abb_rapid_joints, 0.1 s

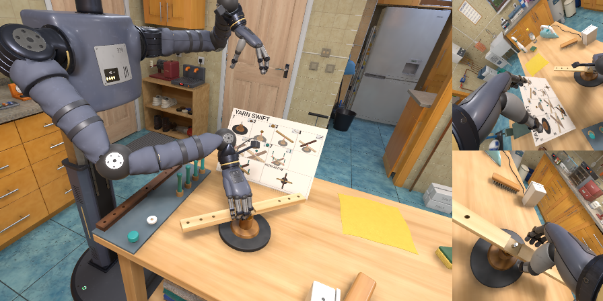R joints 44 2 -56 71 -1 -95 91, 607 -39 113, 4 5 -100, 73 -68 0, 49, tips 15 15 124, 21 79 126, 4 79 125, -12 79 121, -28 81 109. L joints 89 64 -57 122 76 -97 53, 477 263 479, 0 0 -100, -100 0 0, 96, tips 15 12 123, 21 -106 124, 4 -106 125, -13 -107 122, -28 -104 102. Torso joints 883. Base. Camera 752 -606 648, -31 81 -50, 91 40 8
T_ROB_R: MoveAbsJ [43.7,2.1,-55.9,71.1,-1.1,-94.5,91.4], vmax, fine, tool0;
T_ROB_R: g_MoveTo 49.2;
T_ROB_R: Set_thumb [14.8,14.7,124.3];
T_ROB_R: Set_index [20.9,78.8,125.7];
T_ROB_R: Set_middle [4.3,78.9,125.5];
T_ROB_R: Set_ring [-12.5,78.6,121.4];
T_ROB_R: Set_little [-27.9,80.8,109.5];
T_ROB_L: MoveAbsJ [89.4,63.5,-57.3,122.3,75.7,-96.9,53.3], vmax, fine, tool0;
T_ROB_L: g_MoveTo 96.0;
T_ROB_L: Set_thumb [15.1,12.0,123.1];
T_ROB_L: Set_index [21.1,-105.6,124.2];
T_ROB_L: Set_middle [4.0,-106.2,125.3];
T_ROB_L: Set_ring [-12.5,-106.9,121.5];
T_ROB_L: Set_little [-28.1,-104.4,102.2];
Set_torso [883.4];
Set_base [0.0,0.0,0.0];

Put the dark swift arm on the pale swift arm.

T_ROB_R: MoveAbsJ [44.6,3.4,-56.6,74.8,0.1,-97.1,90.7], vmax, fine, tool0;
T_ROB_R: g_MoveTo 49.3;
T_ROB_R: Set_thumb [15.0,14.0,124.2];
T_ROB_R: Set_index [20.8,79.1,125.7];
T_ROB_R: Set_middle [4.3,79.9,125.5];
T_ROB_R: Set_ring [-12.5,79.4,121.4];
T_ROB_R: Set_little [-27.8,80.9,109.4];
T_ROB_L: MoveAbsJ [89.3,63.6,-57.3,122.5,75.6,-96.8,53.4], vmax, fine, tool0;
Set_torso [884.3];
